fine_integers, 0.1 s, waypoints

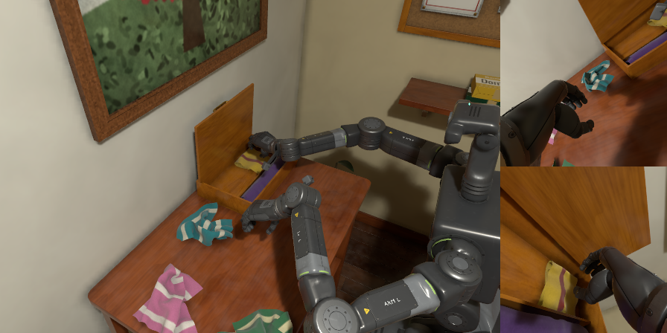R 785 -193 101, 40 -41 -82, 87 -13 48, 35, tips 15 21 124, 21 72 125, 4 72 125, -13 73 122, -28 75 109. L 559 221 162, 9 0 -100, -100 0 -9, 37, tips 15 -21 124, 21 -73 125, 4 -73 125, -13 -73 122, -27 -75 109. Camera 237 894 982, 37 -69 -62, -88 -47 0
78540,-19297,10093,19956,15701,865,3530,1471,2150,12444,2097,7169,12535,421,7191,12491,-1288,7287,12195,-2801,7460,10917,55923,22104,16185,-21768,21699,-1025,3663,1525,-2104,12409,2088,-7273,12494,383,-7261,12506,-1255,-7344,12179,-2747,-7512,10909

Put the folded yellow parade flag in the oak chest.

78663,-20710,9286,20952,18570,1363,3526,1488,2119,12443,2095,7174,12533,423,7197,12488,-1285,7199,12192,-2795,7380,10914,55934,22142,16173,-21765,21696,-1013,3652,1537,-2132,12410,2086,-7178,12491,386,-7217,12502,-1252,-7349,12176,-2744,-7480,10909
